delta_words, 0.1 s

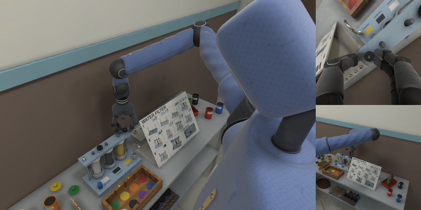R -166 761 835, 0 100 0, -100 0 -7, 30, tips 0 -27 176, 15 26 178, -15 26 178. Base. Camera 1822, 1 58 81, 100 -2 0

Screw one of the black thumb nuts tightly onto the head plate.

R left 1 away 2 ccw 24 open 1t500500500i500500500m500500500 B500500500
